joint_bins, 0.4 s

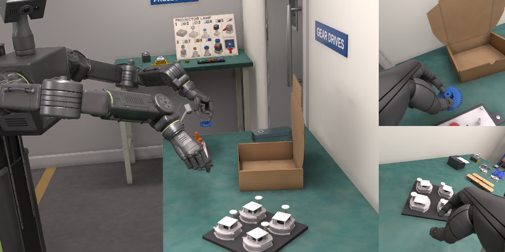R joints 101 38 -116 98 -130 71 -45, 620 -197 143, 32 22 -92, 59 -80 1, 12, tips 13 22 105, 13 57 106, 6 36 62, -8 34 55, -18 33 50. L joints 48 55 -49 110 47 -64 71, 566 213 142, 11 -41 -91, -97 -26 0, 5, tips 14 -27 105, 13 -51 105, 6 -37 57, -8 -35 50, -18 -34 46. Torso joints 702. Base. Camera 843 -1473 708, -19 93 -32, 98 17 -7

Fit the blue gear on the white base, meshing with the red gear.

129 129 128 130 127 129 129 39 128 128 128 128 128 128 128 128 128 128 128 128 128 128 128 127 130 129 131 128 128 129 0 128 128 128 128 128 128 128 128 128 128 128 128 128 128 128 128 120 130 128
